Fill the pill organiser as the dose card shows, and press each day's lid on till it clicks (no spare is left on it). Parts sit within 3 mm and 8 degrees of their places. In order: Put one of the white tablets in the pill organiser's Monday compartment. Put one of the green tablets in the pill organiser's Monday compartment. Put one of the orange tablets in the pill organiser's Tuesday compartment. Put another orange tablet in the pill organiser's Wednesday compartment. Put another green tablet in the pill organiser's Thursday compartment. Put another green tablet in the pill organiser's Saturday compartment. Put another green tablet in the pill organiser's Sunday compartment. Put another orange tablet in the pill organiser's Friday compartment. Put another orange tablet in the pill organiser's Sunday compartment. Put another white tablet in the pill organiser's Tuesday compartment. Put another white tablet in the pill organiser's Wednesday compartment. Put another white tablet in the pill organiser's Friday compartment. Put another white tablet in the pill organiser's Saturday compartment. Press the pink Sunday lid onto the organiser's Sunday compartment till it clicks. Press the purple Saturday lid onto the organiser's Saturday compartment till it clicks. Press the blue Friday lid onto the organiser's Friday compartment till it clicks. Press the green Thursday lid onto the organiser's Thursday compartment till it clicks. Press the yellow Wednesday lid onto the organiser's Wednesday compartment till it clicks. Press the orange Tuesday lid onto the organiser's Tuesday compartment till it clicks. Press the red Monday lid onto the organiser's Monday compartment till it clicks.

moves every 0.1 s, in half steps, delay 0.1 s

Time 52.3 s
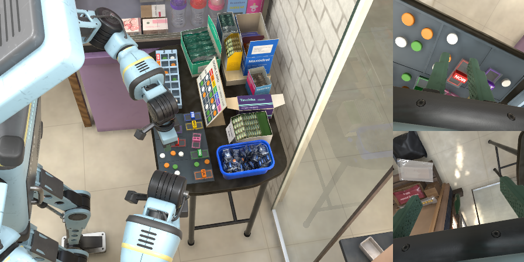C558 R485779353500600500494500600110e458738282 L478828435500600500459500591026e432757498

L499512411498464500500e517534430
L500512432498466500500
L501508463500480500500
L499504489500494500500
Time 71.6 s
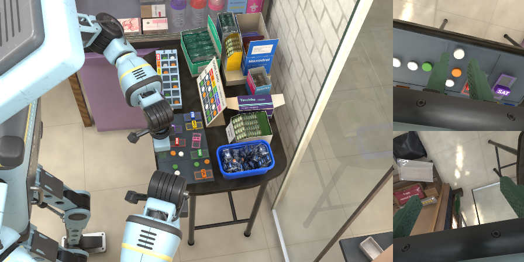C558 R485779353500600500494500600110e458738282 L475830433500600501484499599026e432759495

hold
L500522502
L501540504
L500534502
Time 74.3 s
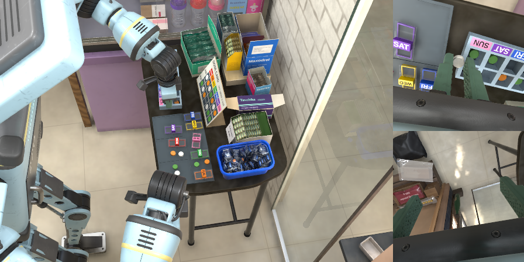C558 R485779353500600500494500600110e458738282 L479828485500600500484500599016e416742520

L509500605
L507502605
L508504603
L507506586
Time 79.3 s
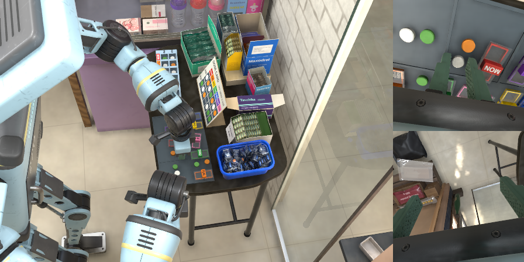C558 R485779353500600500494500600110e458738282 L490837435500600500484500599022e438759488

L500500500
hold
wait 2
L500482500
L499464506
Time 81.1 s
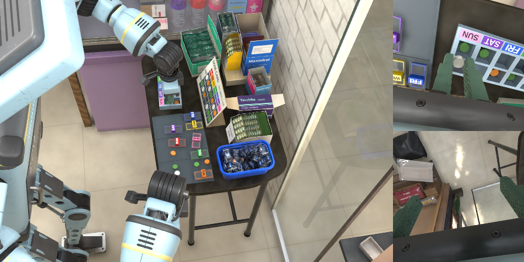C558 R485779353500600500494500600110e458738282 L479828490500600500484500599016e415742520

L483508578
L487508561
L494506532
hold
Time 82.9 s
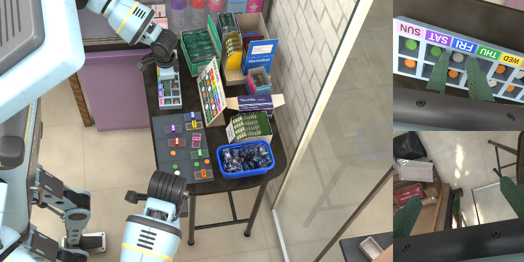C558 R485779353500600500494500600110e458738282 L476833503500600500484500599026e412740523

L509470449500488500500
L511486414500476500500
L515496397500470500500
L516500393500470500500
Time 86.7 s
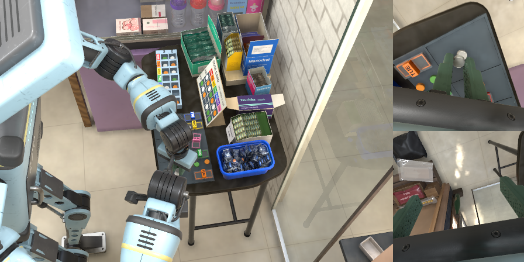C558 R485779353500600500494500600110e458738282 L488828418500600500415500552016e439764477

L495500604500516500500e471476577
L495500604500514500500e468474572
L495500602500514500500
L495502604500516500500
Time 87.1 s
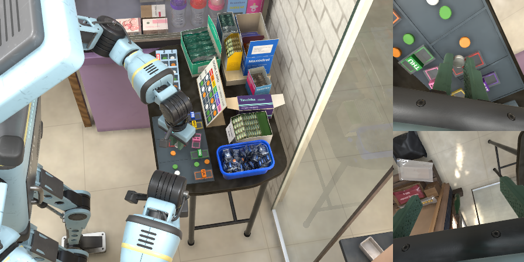C558 R485779353500600500494500600110e458738282 L487828444500600500422500563016e431757498

L495500602500514500500
L493500601501514502500
L495500602502514500500
L495500604500514500500
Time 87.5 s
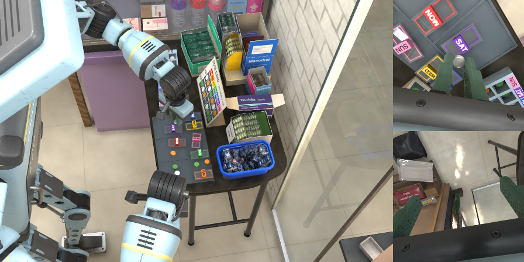C558 R485779353500600500494500600110e458738282 L486828466500600500430500571016e424751510

L495502604500516500500e471466540
L496504600500516500500e477468534
L496506582500514500500
L497508563500514500500
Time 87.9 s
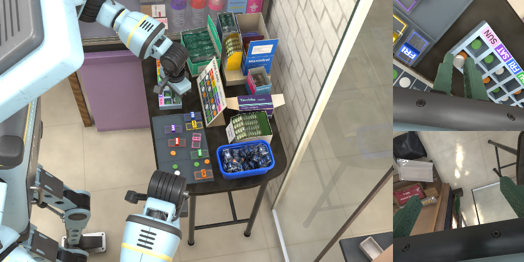C558 R485779353500600500494500600110e458738282 L485828489500600500438500579016e418745517

L497506536
L499502512
hold
hold
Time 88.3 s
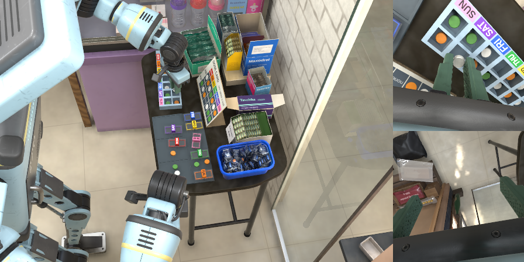C558 R485779353500600500494500600110e458738282 L484829495500600500442500582016e417744518

hold
L500514498
L500526498
L500522500
L500508500500500500510
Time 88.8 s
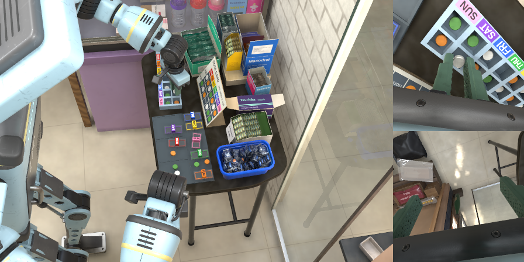C558 R485779353500600500494500600110e458738282 L484833495500600500442500582016e417746517

L500502500
hold
hold
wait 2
L500482498
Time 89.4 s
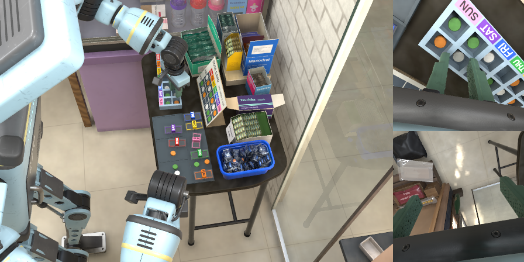C558 R485779353500600500494500600110e458738282 L484833495500600500442500582026e418746516

L504464491500502500500
L516466461500516500500
L528480429500530500500
L535490410500536500500
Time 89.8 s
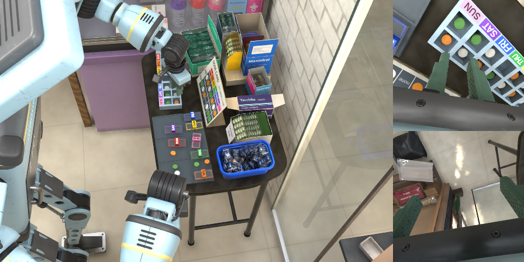C558 R485779353500600500494500600110e458738282 L487827489500600500450500586026e421746515

L537496408502536500500e554516458
L538500406500536500500e558514450
L537502408500534500500
L538502404500536500500
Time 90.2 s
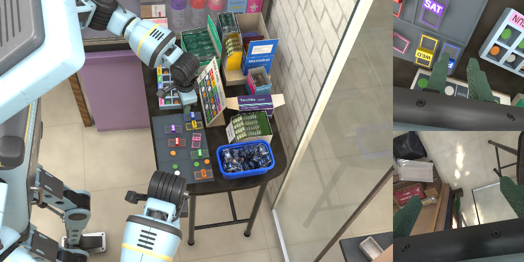C558 R485779353500600500494500600110e458738282 L495827469500600500475500597026e433750504

L535508408500536500500
L531510423500534500500
L522512444500532500500
L512508470500520500500
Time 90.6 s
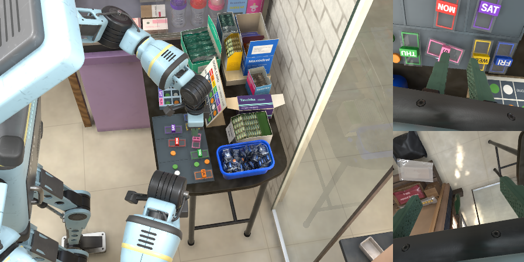C558 R485779353500600500494500600110e458738282 L502828450500600500502500600026e442752491

L502504490
L500500500
hold
L500502500
L498514501
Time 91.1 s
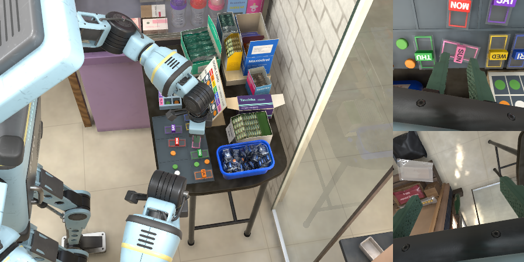C558 R485779353500600500494500600110e458738282 L503829448500600500508500600026e443753490

L498526501500498500493
L498530501
L500524502
L500514500
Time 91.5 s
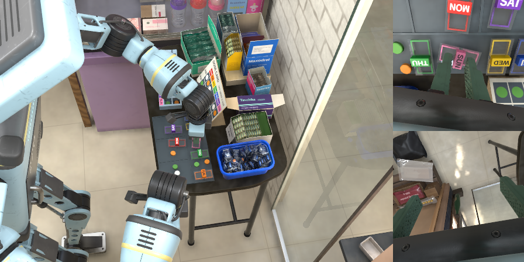C558 R485779353500600500494500600110e458738282 L503834448500600500507500600019e442755488

hold
hold
L500500500500500498489
hold
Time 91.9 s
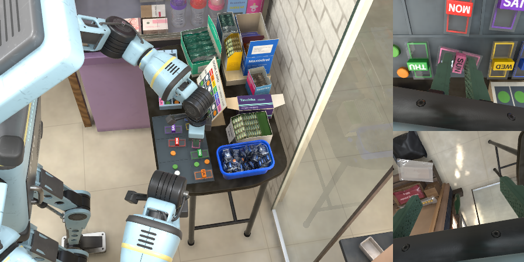C558 R485779353500600500494500600110e458738282 L503836448500600500507500600017e442755488

hold
hold
L500500500500500502496
hold
hold
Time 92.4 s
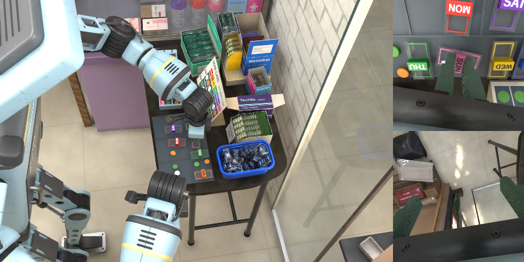C558 R485779353500600500494500600110e458738282 L503835448500600500507500600012e442755488

hold
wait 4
L500484500
L499466504500504500500
L491456520500526500500e497474538
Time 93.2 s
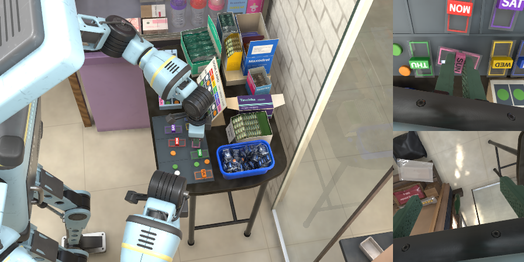C558 R485779353500600500494500600110e458738282 L503832448500600500508500600012e442754489

L481458536500550500500e487466554
L471474552500560500500e475470558
L464490561500560500500
L461502565500560502500
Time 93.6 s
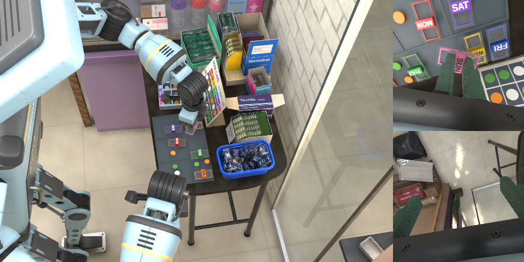C558 R485779353500600500494500600110e458738282 L497826459501600500548500588012e437747502

L463502567500562502500
L465500566500562500500
L463502565500560500500
L463504567500560500500
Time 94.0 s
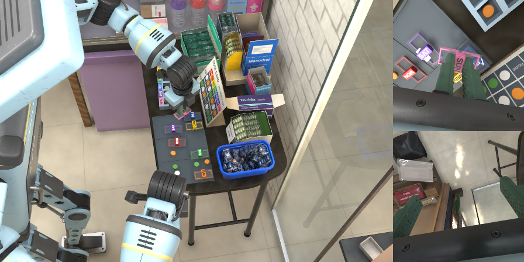C558 R485779353500600500494500600110e458738282 L489826473500600500582500557012e428742512

L463504565502560500500
L468504554502560500500
L478506540500556500500
L488504524500536500500
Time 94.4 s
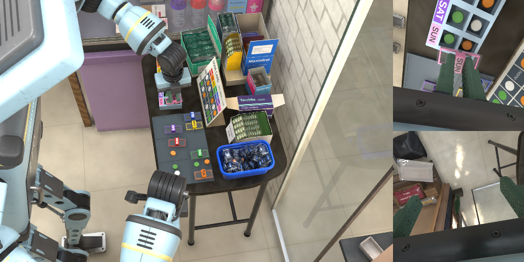C558 R485779353500600500494500600110e458738282 L482827485500600500599500516012e421738519

hold
L500500500500502500500
hold
hold
L500512500
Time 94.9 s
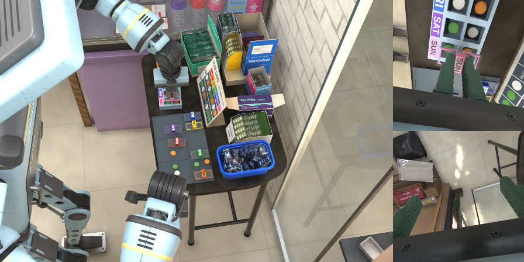C558 R485779353500600500494500600110e458738282 L481827486500600500600500510012e421738519

L500522500500502500500e508504494
L500518500
L502510500
L498512500
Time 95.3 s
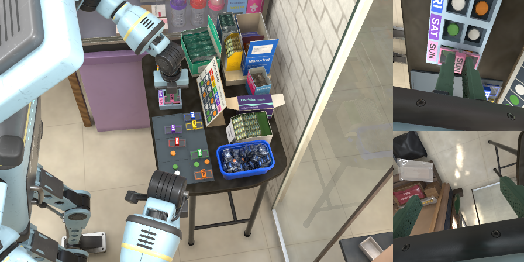C558 R486779353500600500494500600110e458738282 L482831486500600500600500509012e422739518

L498514500
L500522500
L500526500
L500526500
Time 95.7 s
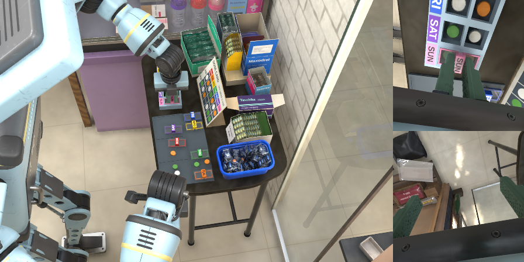C558 R485779353500600500494500600110e457738282 L481833486500600500600500509013e422740517

hold
L500524500
hold
L500522500
L500512500
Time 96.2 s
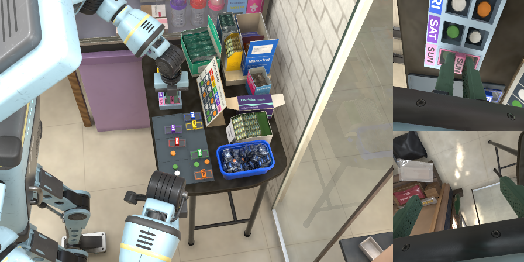C558 R485779353500600500494500600110e457738282 L481833486500600500600500509012e422740517

L500502500500500500513
L500500500
hold
hold
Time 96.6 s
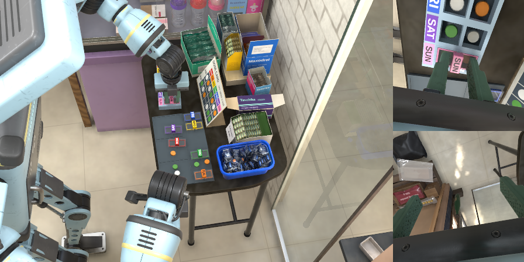C558 R486779353500600500494500600110e458738282 L482833486500600500600500509025e422740518

hold
L500496500
L500492500
L500486500
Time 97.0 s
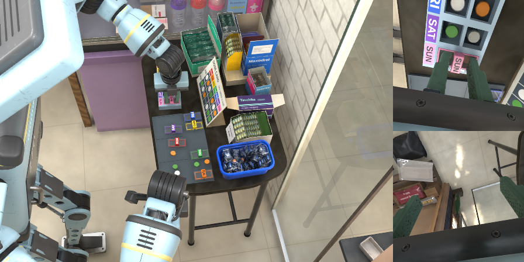C558 R485779353500600500494500600110e458738282 L481833486500600500600500509025e422740518

L500482498
L501480496
L502482492500496500500
L501488486500472500500
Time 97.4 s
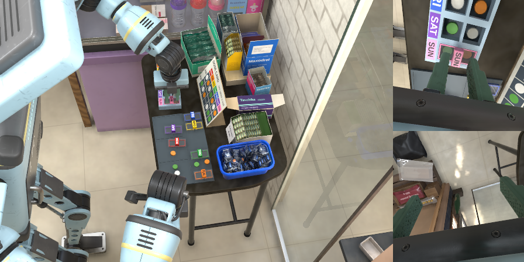C558 R485779353500600500494500600110e458738282 L481829486500600500600500509025e422738519

L500492482500446500500
L499496479500434500500
L501496480498432500500
L501498480498434500500e508506494
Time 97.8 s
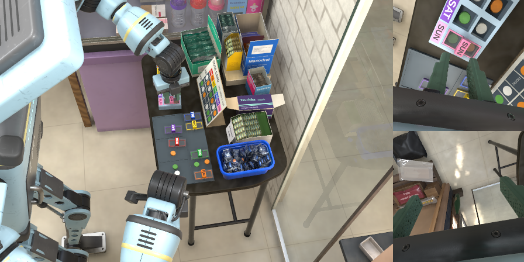C558 R485779353500600500494500600110e458738282 L482827482500600500591500542025e422739518

L501500480500434500500
L503500478500432500500
L503502478500432500500
L501502480500434500500
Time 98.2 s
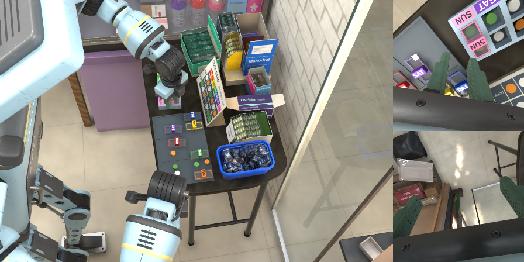C558 R485779353500600500494500600110e458738282 L482827477500600500552500585025e423742516

L501500480498434500500
L501502480498432500500
L501502478500432500500
L501502478500432502500e507512489
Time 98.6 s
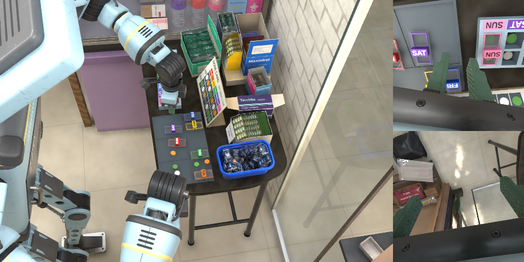C558 R485779353500600500494500600110e458738282 L483827472501600500504500600025e423746514

L503502480500434500500
L503502480500432500500
L501502480498432500500
L501504480498432500500
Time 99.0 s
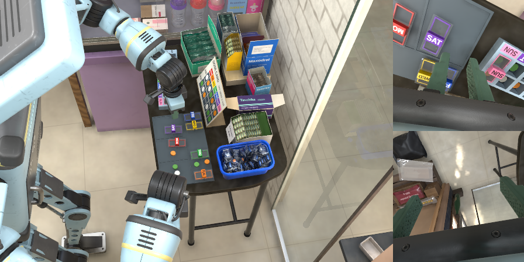C558 R485779353500600500494500600110e458738282 L483827468500600500454500589025e424749511

L501504478500434500500
L501504480500434500500
L501504480500432500500e501514486
L500506482500432500500e503514486
